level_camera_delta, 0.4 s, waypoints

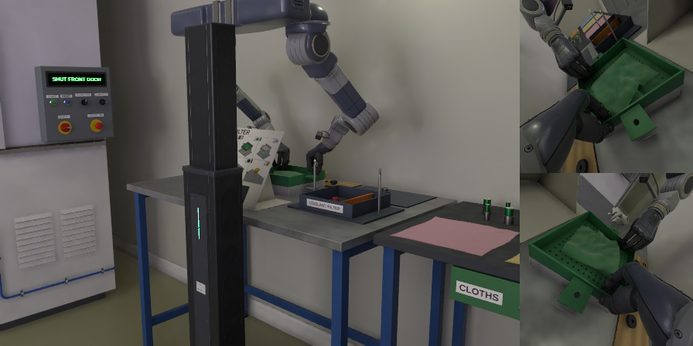R 220 341 1907, 0 100 0, -70 0 72, 0, tips 15 40 124, 22 53 125, 5 53 125, -13 53 122, -28 53 110. L 72 341 2061, 0 100 0, -69 0 73, 0, tips 15 -39 124, 21 -52 125, 5 -52 125, -13 -52 121, -28 -51 110. Base. Camera 1270, 0 17 99, 100 1 0

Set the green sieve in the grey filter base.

R500497500500501500500t506543473i497480489m500488493r501494497l501495498 L500497500500500500501t507458474i498523488m500510494r501505498l502504498 B500500500
